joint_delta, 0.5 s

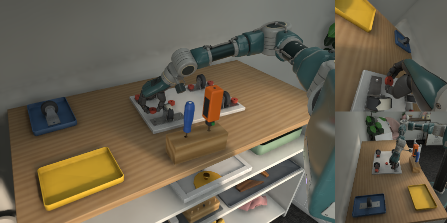R joints 96 68 -108 107 64 -46 21, 569 -278 61, 8 -19 -98, 91 42 -1, 23, tips 14 27 124, 24 64 125, 6 66 125, -10 43 57, -22 41 52. Torso joints 613. Base. Camera 232 443 557, 30 -79 -54, -93 -37 3

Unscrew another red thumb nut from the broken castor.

R507460454359599578379484t501512497i499494499m500494499r499500499l500500499 T496 B500500500
